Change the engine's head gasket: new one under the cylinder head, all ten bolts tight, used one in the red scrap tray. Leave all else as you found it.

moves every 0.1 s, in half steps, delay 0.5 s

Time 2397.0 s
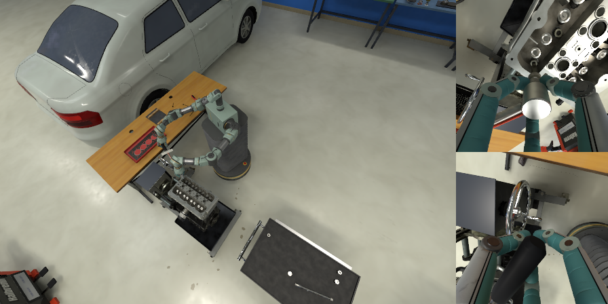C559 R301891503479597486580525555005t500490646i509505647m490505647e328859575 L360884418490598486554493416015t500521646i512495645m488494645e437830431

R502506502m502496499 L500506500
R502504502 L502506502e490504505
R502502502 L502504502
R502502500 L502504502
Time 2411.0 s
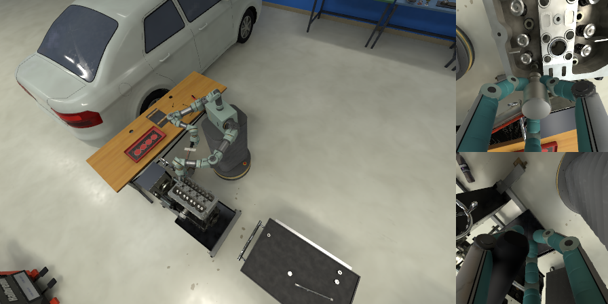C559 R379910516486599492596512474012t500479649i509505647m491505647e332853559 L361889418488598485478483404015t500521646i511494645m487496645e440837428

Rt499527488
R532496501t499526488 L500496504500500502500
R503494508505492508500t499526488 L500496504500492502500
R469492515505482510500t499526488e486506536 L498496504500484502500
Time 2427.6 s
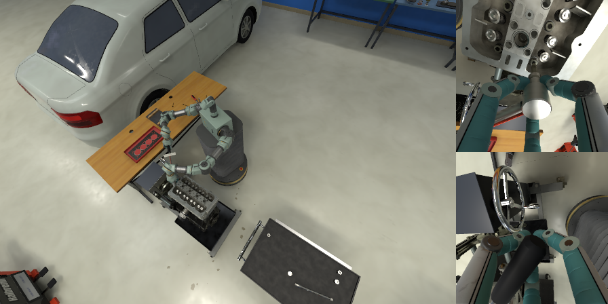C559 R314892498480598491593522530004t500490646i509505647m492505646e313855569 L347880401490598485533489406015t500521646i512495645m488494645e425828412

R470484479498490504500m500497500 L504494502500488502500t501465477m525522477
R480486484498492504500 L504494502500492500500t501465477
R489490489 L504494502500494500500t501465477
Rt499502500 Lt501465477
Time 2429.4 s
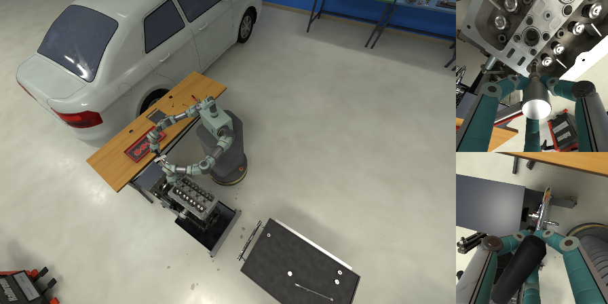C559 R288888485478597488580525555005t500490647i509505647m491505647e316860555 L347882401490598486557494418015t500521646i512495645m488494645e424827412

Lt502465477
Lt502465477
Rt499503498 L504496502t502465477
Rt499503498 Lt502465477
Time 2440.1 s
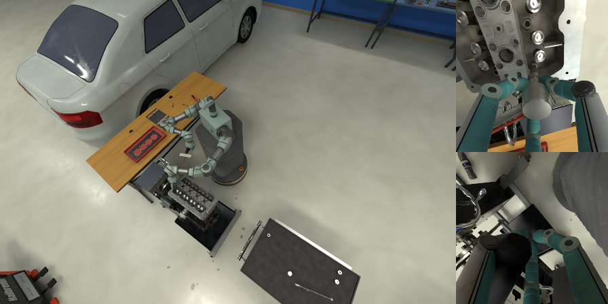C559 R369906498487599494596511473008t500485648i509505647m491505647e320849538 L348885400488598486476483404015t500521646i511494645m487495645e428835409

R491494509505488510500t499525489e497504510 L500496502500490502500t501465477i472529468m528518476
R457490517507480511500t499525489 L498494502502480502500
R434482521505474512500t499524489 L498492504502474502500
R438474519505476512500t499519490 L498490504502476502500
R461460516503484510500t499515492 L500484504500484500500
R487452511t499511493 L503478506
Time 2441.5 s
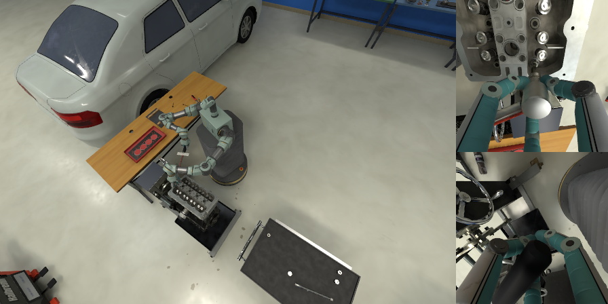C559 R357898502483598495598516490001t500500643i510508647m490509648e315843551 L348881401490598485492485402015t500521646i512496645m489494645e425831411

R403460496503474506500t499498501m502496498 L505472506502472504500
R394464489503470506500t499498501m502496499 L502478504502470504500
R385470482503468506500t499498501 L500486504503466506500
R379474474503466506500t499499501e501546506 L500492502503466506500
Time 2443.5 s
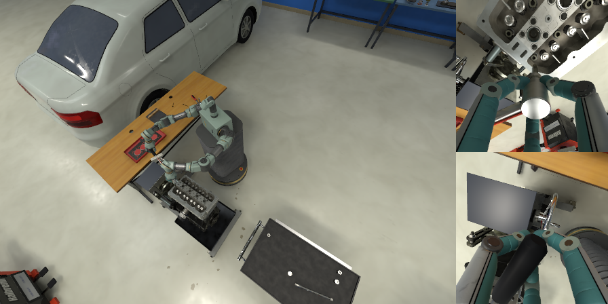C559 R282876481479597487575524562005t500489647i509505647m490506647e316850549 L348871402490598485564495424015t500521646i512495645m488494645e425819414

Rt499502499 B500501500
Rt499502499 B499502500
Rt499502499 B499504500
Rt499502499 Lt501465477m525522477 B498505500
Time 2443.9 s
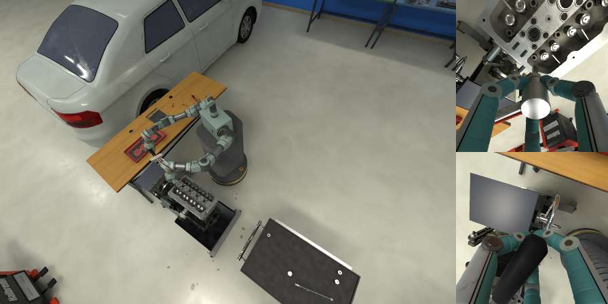C559 R282876480478597487574525563004t500490646i509505647m491506647e316850548 L348870402489598485565496424015t500521646i512495645m488494645e425819414

Rt499503499m502496498 B498507500
Rt499503499 L504496502 B497508500
Rt499503499 B497509500
R504494502t499503499m501496499 B497510500
Rt499502499 B497510500
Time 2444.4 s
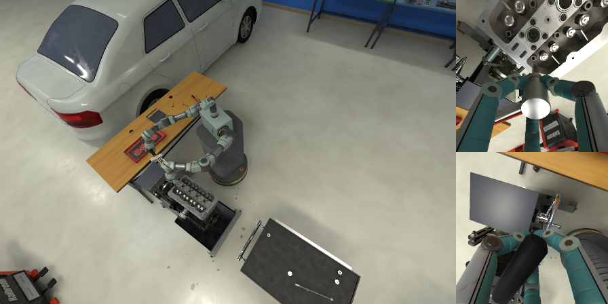C559 R282876480478597487574525562005t500490646i509505647m491506647e317850548 L349870402489598485565496424015t500521646i512495645m488494645e426819413

Rt499502499 B497511500
Rt499503499 B496511500
Rt499503499 B496511500
Rt499503499m501495499 B496510501
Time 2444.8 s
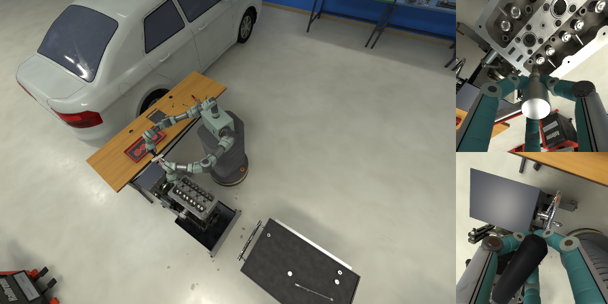C559 R285876478478597487574525563004t500490647i509505647m492505646e319850546 L352871400489598485565496424015t500521646i512495645m488494645e429819412

Rt499503498m500495499 L504492504 B497510501
Rt499503498 B497509500
Rt499503498 B498508500
Rt499503499 B498507500
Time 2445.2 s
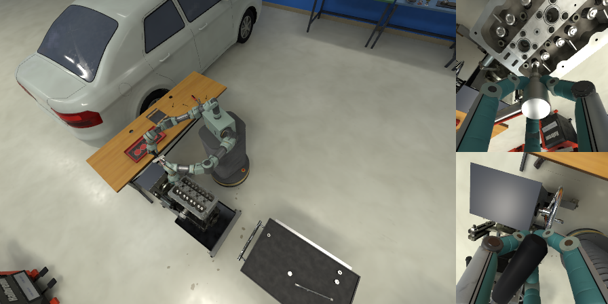C559 R289876475478597487574525563004t500490647i509505647m492505646e323850543 L355871397489598485565496424015t500521646i512495645m488494645e432819409

Rt499503499 B498506500
Rt499503499 B498505500
Rt499503499m501496499 B499503500
Rt499503499 Lt501465477
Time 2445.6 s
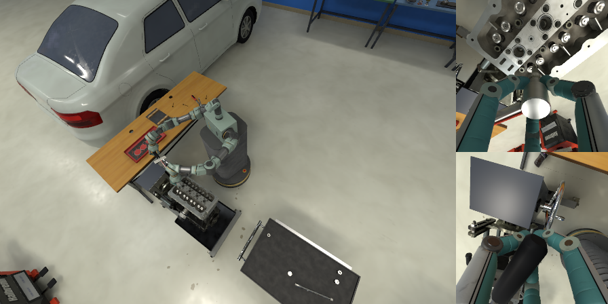C559 R292876473478597487574525563004t500490646i509505647m491505647e327850541 L359870395489598485565496424015t500521646i512495645m488494645e436819407

Rt499503498 Lt501465477 B500501500
Rt499503498 Lt501465477 B499502500
Rt499503498 Lt501465477 B499503500
Rt499503499 Lt501465477 B499504500
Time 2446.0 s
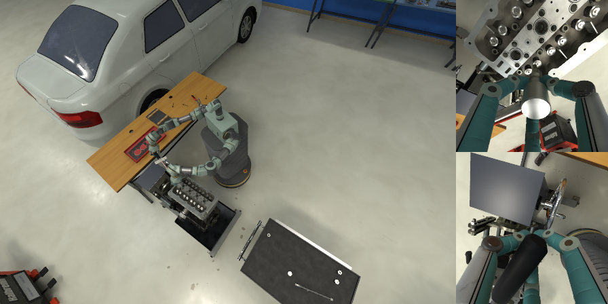C559 R295876472478597487574525563005t500490647i509505647m491505646e329850539 L361870394489598485565496424015t500521646i512495645m488494645e438819405

Rt499503499 Lt501465477 B498506500
Rt499503499 Lt501465477i469524469 B497508500
Rt499503499 Lt501465477 B497509500
Rt499503499 Lt501465477 B498509501
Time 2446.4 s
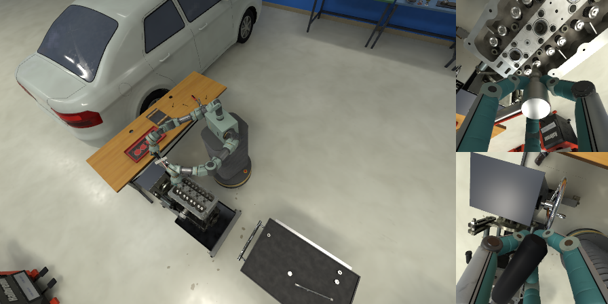C559 R294876471478597487574525563005t500490646i509505647m491505647e329850539 L361871394490598485565496424015t500521646i512495645m488494645e439819405

Rt499504498 Lt501465477 B497509501
Rt499504498 Lt501465477 B497510500
Rt499504498 Lt501465477m525522478 B496511500
Rt499503499 Lt501465477i468524468 B497511500
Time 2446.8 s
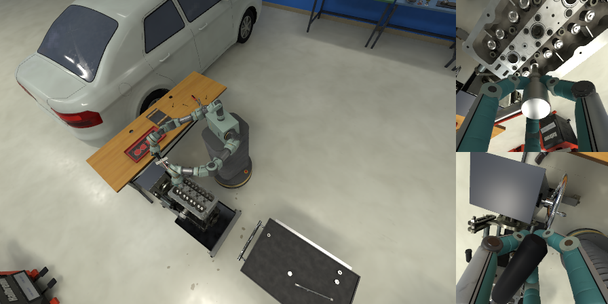C559 R297876470478597487574525563005t500490647i509505647m491505647e332850537 L364870392489598485565496424015t500521646i512495645m488494645e441819403

Rt499503499 Lt501465477 B496511500
Rt499503499m501496499 Lt501465477 B497510500
Rt499503498 Lt501465477m525523477 B497510500
Rt499504498 Lt501465477 B497509501
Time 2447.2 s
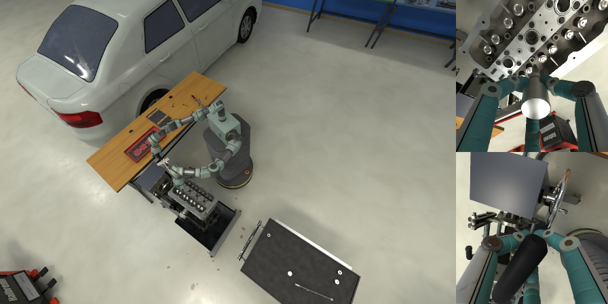C559 R300876467478597487574525563004t500490646i509505647m491505647e334850535 L367871390490598485565496424015t500521646i512495645m488494645e444819401

Rt499504498 Lt501465477 B497508500
Lt501465477 B498507500
Rt499503499 Lt501465477 B498506500
Rt499503499 Lt501465477 B498504500
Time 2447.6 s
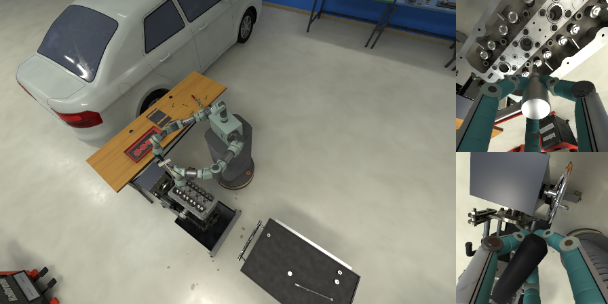C559 R304876465478597487574525563005t500490647i509505647m491505647e338850533 L371870387489598485565496424015t500521646i512495645m488494645e448819399

Rt499503499 Lt501465477 B499502500
Rt499503498 Lt501465477
Rt499504498 Lt501465477 B500501500
Rt499503498 Lt501465477 B499502500
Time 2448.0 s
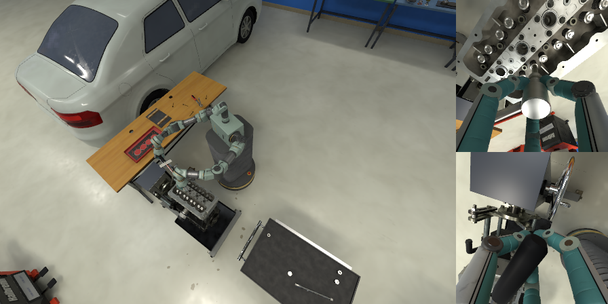C559 R307876463478597487574525563004t500490646i509505647m491505647e341850531 L374870385489598485565496424015t500521646i512495645m488494645e451819397

Lt501465477 B499504500
Rt499503499 L506494501500498500500t501465477 B499505500
Rt499503499 Lt501465477 B498506500
Rt499503499 Lt501465477 B497507501
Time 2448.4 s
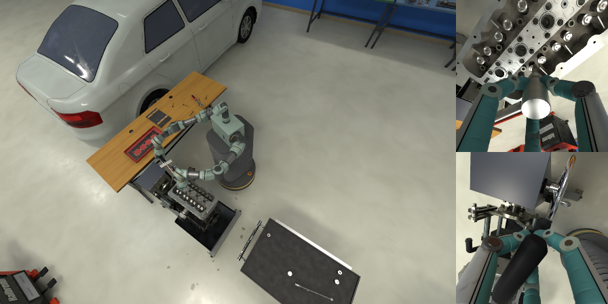C559 R308876462478597487574525563005t500490646i509505647m491505647e342850530 L374870385489598485565496424015t500521646i512495645m488494645e452819396

Lt501465477 B497509501
Lt501465477 B497510500
Lt501465477 B497510500
Rt499504498 Lt501465477 B497510500
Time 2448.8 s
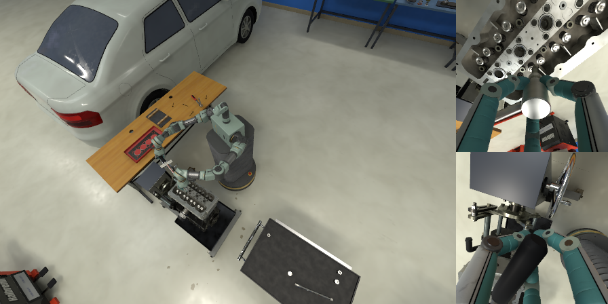C559 R309876462478597487574525563005t500490646i509505647m491505647e343850529 L376870384490598485565496424015t500521646i512495645m488494645e453819396

Rt499504498 Lt501465477 B497511500
Rt499504498 Lt501465477 B496511500
Rt499504499 Lt501465477 B496511500
Rt499504499 Lt501465477 B497510501
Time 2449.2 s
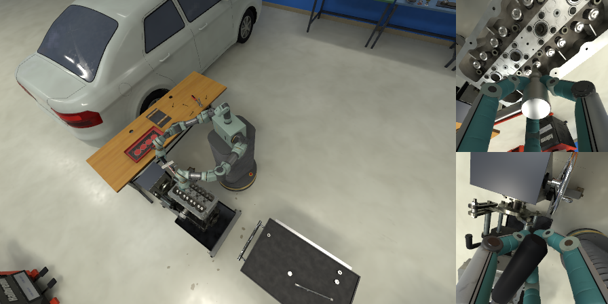C559 R312876459478597487573525563005t500490647i509505647m491505647e347850527 L379871381490598485565496424015t500521646i512495645m488494645e456819393

Rt499503499 Lt501465477 B497509500
Rt499503498 Lt501465477 B497508500
Rt499503498m501495498 Lt501465477 B497508500
Rt499503498 Lt501465477 B498507500
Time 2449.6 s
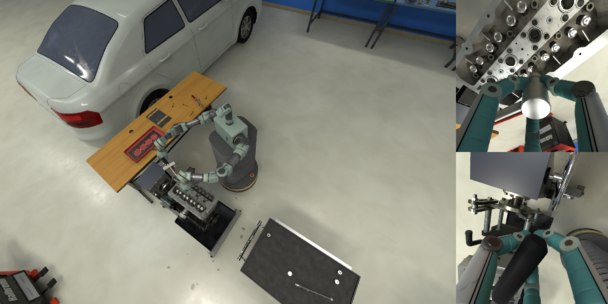C559 R316876456478597487573525563004t500490646i509505647m491505647e351850524 L383871379490598485565496425015t500521646i512495645m488494645e460819391

Rt499503498 Lt501465477 B499505500
Rt499503498 Lt501465477 B499503500
Rt499503499 Lt501465477
Rt499503499 Lt501465477 B500501500
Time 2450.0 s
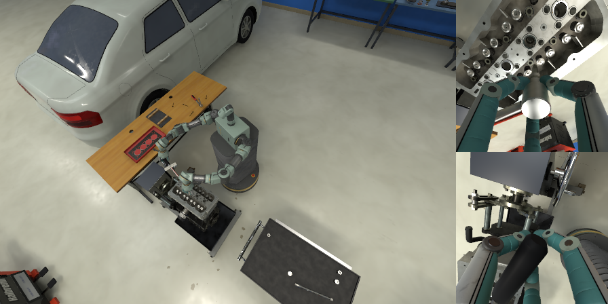C559 R319876455478597487573525563005t500490647i509505647m491505647e353850523 L386871377490598485565496425015t500521646i512495645m488494645e463819389

Rt499503499m500496499 Lt501465477 B500502500
Rt499504499 Lt501465477 B499503500
Rt499504499m500496500 Lt501465477 B498504500
Rt499504499 Lt501465477 B498505500
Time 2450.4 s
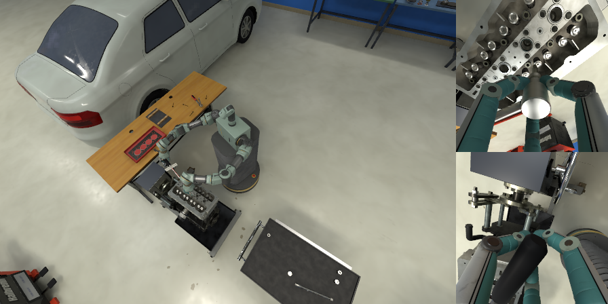C559 R321876453478597487573525563004t500490646i509505647m492505646e355850521 L388871376490598485565496425015t500521646i512495645m488494645e465819388

Rt499504498 Lt501465477 B498507500
Rt499503498 Lt501465477 B498508500
Rt499503498 Lt501465477 B497509500
Rt499503498 Lt501465477 B497510501
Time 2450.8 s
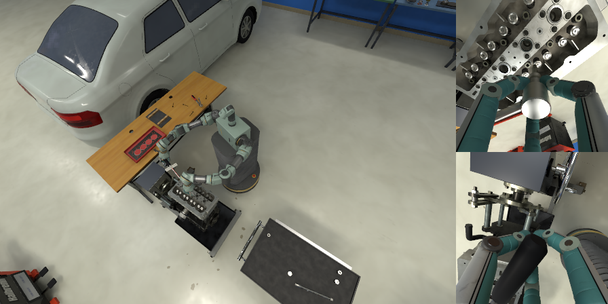C559 R321876453478597487573525563004t500490647i509505647m491505646e355850521 L388871375490598485565496425015t500521646i512495645m488494645e465819387

Rt499503498m502495498 Lt501465477 B497510501
Rt499503498 Lt501465477 B497511500
Rt499503498 Lt501465477 B496511500
Rt499503499 Lt501465477 B496511500
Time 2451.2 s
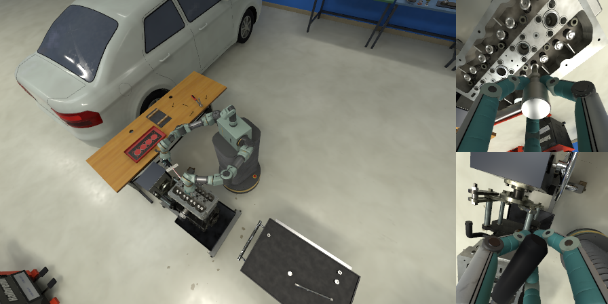C559 R324876452478597487573525563005t500490647i509505647m490506647e358850519 L390870374490598485565496425015t500521646i512495645m488494645e467819386

Rt499503499 Lt501465477 B496510500
Rt499504499 Lt501465477 B497510500
Rt499504499 Lt501465477 B497509500
Rt499504499 Lt501465477 B498508501
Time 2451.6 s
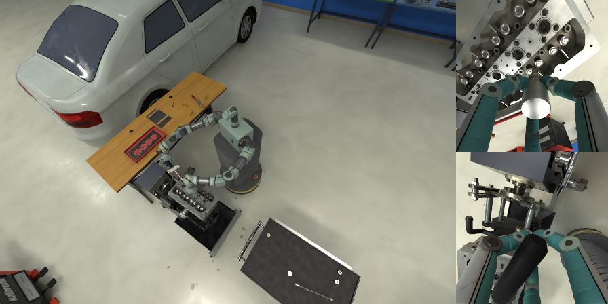C559 R328876448478597487573525563004t500490646i509505647m491505647e362850516 L395871371490598485566496425015t500521646i512495645m488494645e472819383

Rt499504499 Lt501465477 B498507500
Rt499504498m501496499 Lt501465477 B498506500
Rt499504498 Lt501465477 B498505500
Rt499504498 Lt501465477
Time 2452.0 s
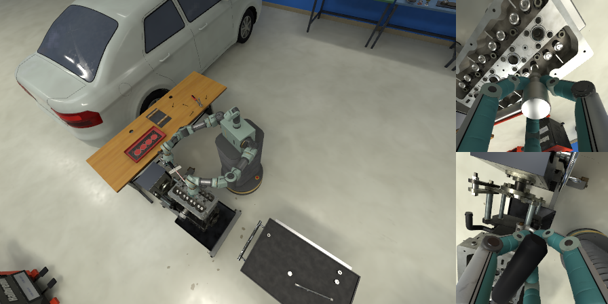C559 R331876446478597486573525563004t500490647i509505647m491505647e365850515 L398870369490598485566496425015t500521646i512495645m488494645e475819381

Rt499503498 Lt501465477
Rt499503498 Lt501465477 B500501500
Rt499503498 Lt501465477 B500502500
Rt499503498 Lt501465477 B499503500
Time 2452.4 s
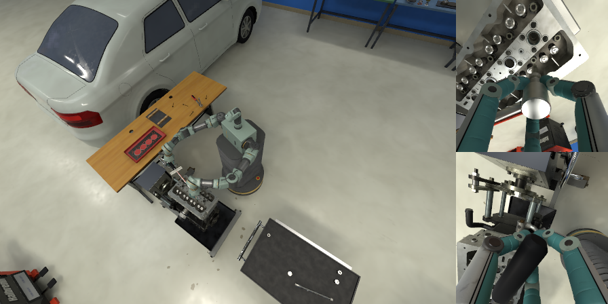C559 R334876444478597487573525563004t500490647i509505647m491505647e368850512 L401871367490598485566496425015t500521646i512495645m488494645e478819379

Rt499503498 Lt501465477 B498504500
Rt499503499 Lt501465477 B498506500
Rt499503499m501495498 Lt501465477 B498508500
Rt499503499 Lt501465477 B497509500
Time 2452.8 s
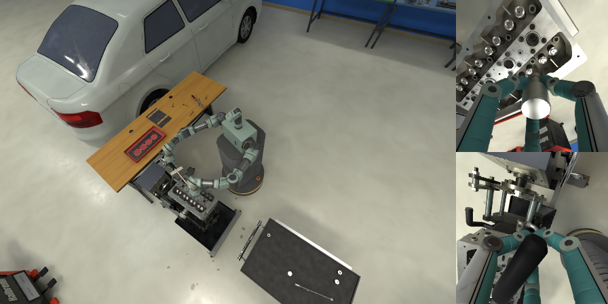C559 R334876444478597486573525563004t500490646i509505647m491505647e368850512 L401871367490598485566496425015t500521646i512495645m488494645e478819379

Rt499503499 Lt501465477i468523468 B497509500
Rt499503499 Lt501465477 B497510500
Rt499504499m500496499 Lt501465477 B497511500
Rt499504498 Lt501465477 B496511500
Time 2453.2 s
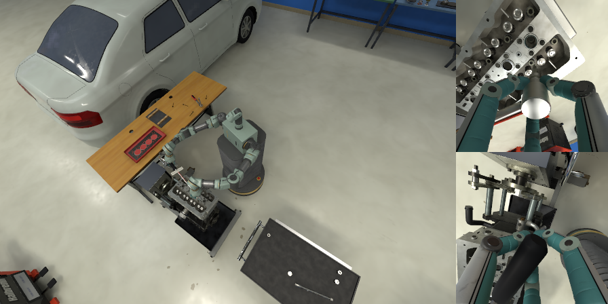C559 R336876443478597486573525563004t500490646i509505647m491505647e369850511 L403870366490598485566496425015t500521646i512495645m488494645e480819378

Rt499504498 Lt501465477 B496511501
Rt499503498 Lt501465477 B496510501
Rt499503499 Lt501465477 B497510500
Rt499503499 Lt501465477 B497509500
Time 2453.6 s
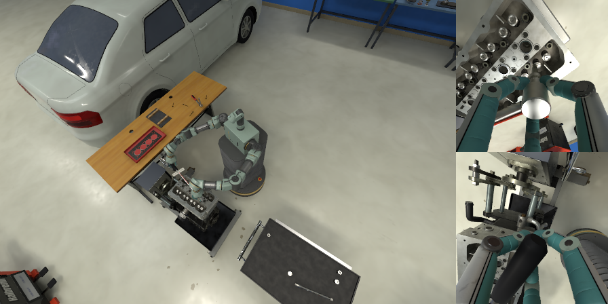C559 R339876441478597486573525563004t500490647i509505647m492505646e372850509 L406871363490598485566496425015t500521646i512495645m488494645e483819376

Rt499503499m500496500 Lt501465477 B498509500
Rt499503498 Lt501465477 B498508500
Rt499503498 Lt501465477 B498507500
Rt499503498 Lt501465477 B498505500
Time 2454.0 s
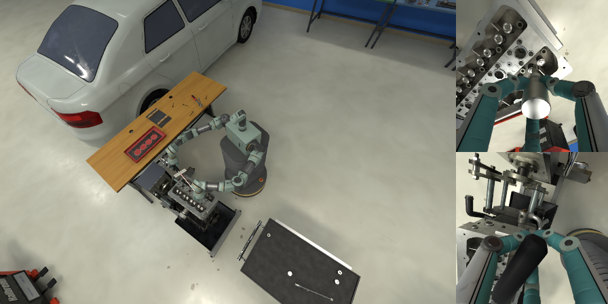C559 R343876438478597486573525563004t500490646i509505647m491505646e377850506 L411870361490598485566496425015t500521646i512495645m488494645e488819373

Rt499503499m501495499 Lt501465477 B499503500
Rt499504499 Lt501465477m524524477 B499502500
Rt499504499 Lt501465477
Rt499504498m501495498 Lt501465477 B499503500
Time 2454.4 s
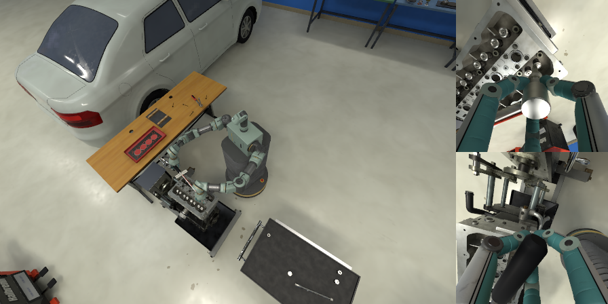C559 R346876436478597487573525563005t500490647i509505647m491505647e379850504 L413871359490598485566496425015t500521646i512495645m488494645e490819371

Rt499504498 Lt501465477 B499505500
Rt499504498 Lt501465477 B498508500
Rt499504498m501495498 Lt501465477 B497508500
Rt499503498 Lt501465477 B497507500
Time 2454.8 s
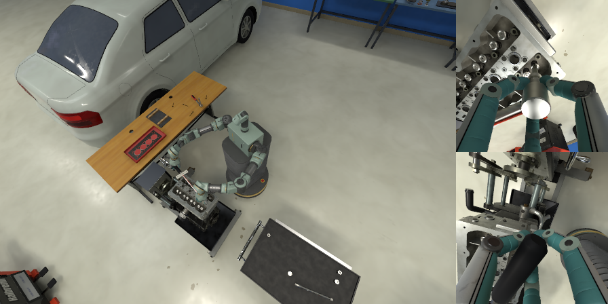C559 R347876435478597486573525563005t500490647i509505647m491505647e381850503 L414871358490598485566496425015t500521646i512495645m488495645e491819370

Rt499503498 Lt501465477
Rt499503498m501496499 Lt501465477
Rt499503499 Lt501465477
Rt499503499 Lt501465477
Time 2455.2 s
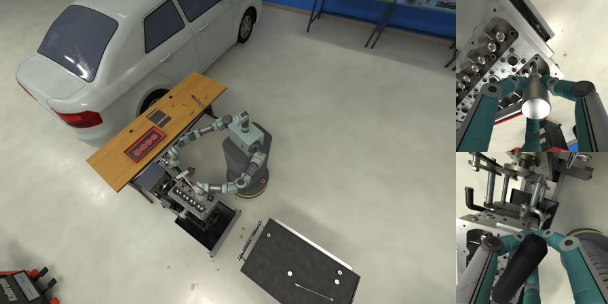C559 R349876434478597486573525563004t500490647i509505647m491505646e383850502 L416871357490598485566496425015t500521646i512495645m488495645e493819369

Rt499503499 Lt501465477
Rt499504499 Lt501465477
Rt499504499 Lt501465477
Rt499504498m501496500 Lt501465477
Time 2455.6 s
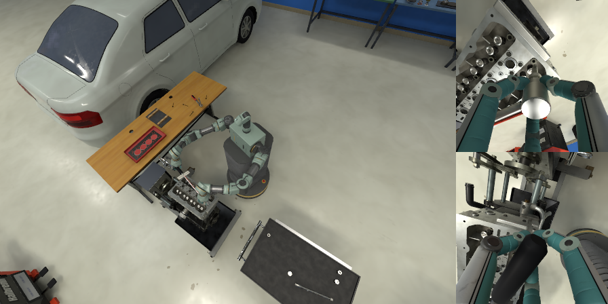C559 R350876433478597487573525563004t500490646i509505647m491505646e384850501 L417871356490598485566496425015t500521646i512495645m488495645e494819368

Rt499504498 Lt501465477
Rt499504498 Lt501465477
Rt499503498 Lt501465477
Rt499503498m501495498 Lt501465477
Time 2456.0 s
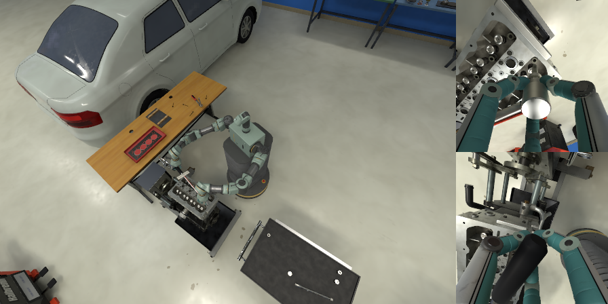C559 R350876434478597486573525563004t500490647i509505647m491505646e384850502 L417871356490598485566496425015t500521646i512495645m488495645e494819368

R504496504500500500500t499503498 Lt501465477
R500506502502502498500t499504499m501495498 L498506498502500498500t501465477
R496520498506502495500t499504498 L489522491506502495500t501465477
R496530496t499504498 L487536489t501465477
R495534494504502498500t499504498 L491538489t501465477
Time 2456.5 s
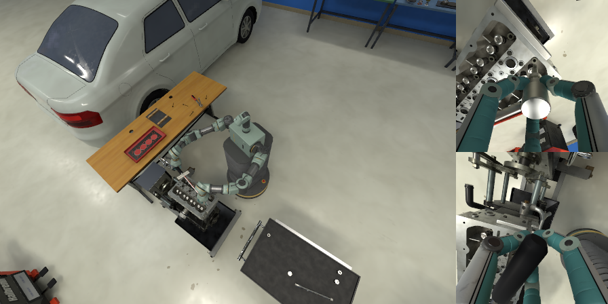C559 R350876434478597486573525563005t500490646i509505647m491505647e384850501 L417871356490598485566496425015t500521646i512495645m488495645e494819368

R500528496t499503499 L497530494t501465477
R502518500t499503499 L502520500t501465477
R504508502t499503499 L504508502t501465477
Rt499504498m501496498 Lt501465477
Rt499504498 L502496502t501465477
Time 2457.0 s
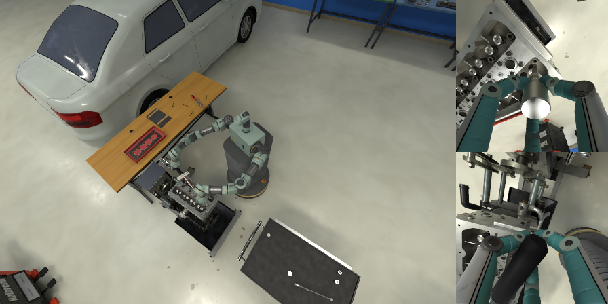C559 R349879433480597489574522564004t500490646i509505647m491505647e385851499 L415874355492599488565496424015t500521646i512495645m488495645e491822369

Rt499504498 Lt501465477
Rt499504498m501496499 Lt501465477
Rt499503498 Lt501465477
Rt499503499 Lt501465477
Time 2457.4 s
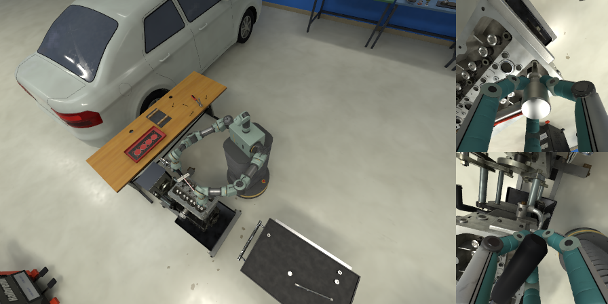C559 R348885432480598490574522563005t500490647i509505647m491505647e385855499 L415880354492599488565496424015t500521646i512495645m488495645e490825369

R504496504t499503499 L504496504t501465477
R504500502t499503499 L502502502t501465477m525523477
R502504502t499504499 L502506500t501465477
R502506502t499504499 L502508500t501465477
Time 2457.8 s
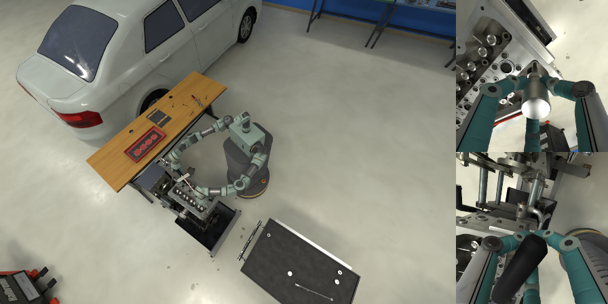C559 R348885432480597490574522563004t500490646i509505647m491505646e385855499 L414880354492599488565496424015t500521646i512495645m488495645e490825369

R502504502t499504498m501496500 L502506502t501465477
R504502502t499503498 L502504502t501465477
R504500502t499503498 L502504502t501465477
R504502502t499503498 L502504502t501465477
R502504502t499504498m502495498 L502506502t501465477
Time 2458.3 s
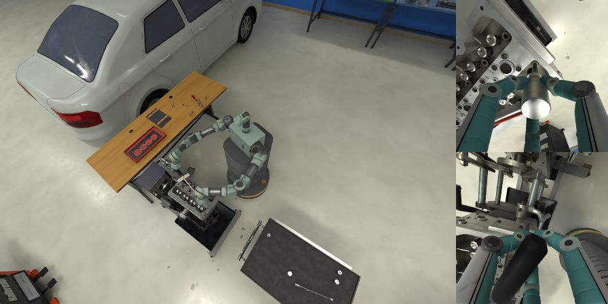C559 R348886432480597490574522563004t500490647i509505647m491505646e386855498 L414881354492599488565496424015t500521646i512495645m488494645e490826369

R502506502t499504498 L502506500t501465477
R502504502t499503498 L502504500t501465477
Rt499503498 Lt501465477
Rt499503499 Lt501465477
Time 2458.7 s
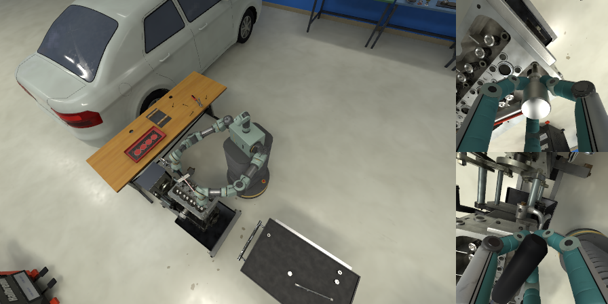C559 R348888432480597490574522563005t500490647i509505647m491506647e386857498 L414883353492599488565496424015t500521646i512495645m488494645e490827369

Rt499504499 Lt501465477
Rt499504499 Lt501465477
Rt499504498m501496498 Lt501465477
R513500509498504500500t499504498 L504498502498504500500t501465477
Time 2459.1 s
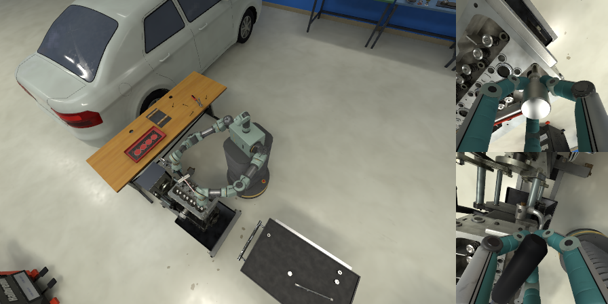C559 R348890432480597490574522563004t500490646i509505647m491505647e386858498 L414885353492599488565496424015t500521646i512495645m488494645e490828369

R528510519496510500500t499504498 L506498503496508502500t501465477
R546520533496516500500t499504499 L509498505494516503500t501465477
R559528542496520500500t499504499 L509498505492520503500t501465477
R571532547496524500500t499503499m500497500 L508498503492522501500t501465477
R582534550496526498500t499502499m500499500 L506498503494524501500t501465477
